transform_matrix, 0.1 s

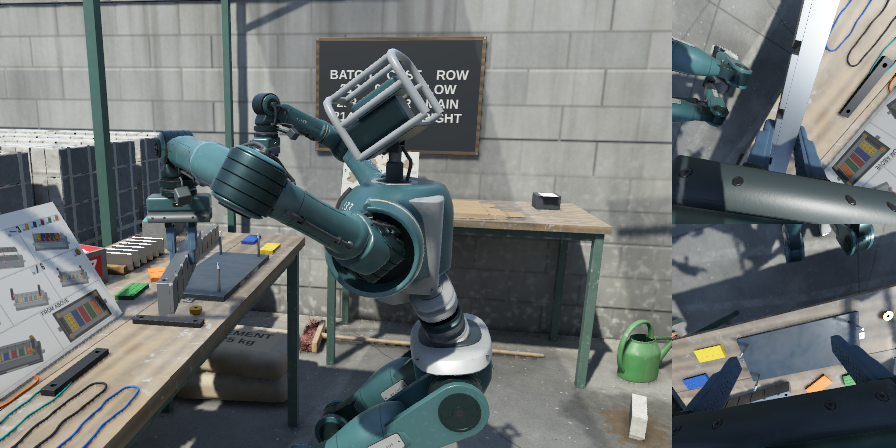R 398 -266 284, 0 -1 -100, 1 100 -1, 110. L 410 243 200, -1 -1 -100, 96 29 -1, 24. Base. Camera -30 1131 475, 16 -96 -21, -99 -17 2
right matrix: -1.000 0.008 0.000 0.398 0.008 1.000 -0.007 -0.266 0.000 -0.007 -1.000 0.284; gripper: 0.110
left matrix: -0.295 0.956 -0.006 0.410 0.956 0.295 -0.007 0.243 -0.004 -0.008 -1.000 0.200; gripper: 0.024
base: 0.000 0.000 0.000

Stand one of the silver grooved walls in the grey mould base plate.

right matrix: -1.000 0.008 -0.001 0.399 0.008 1.000 -0.005 -0.267 0.001 -0.005 -1.000 0.283
left matrix: -0.294 0.956 -0.006 0.411 0.956 0.294 -0.005 0.241 -0.003 -0.008 -1.000 0.203; gripper: 0.000
base: 0.024 -0.013 -0.036
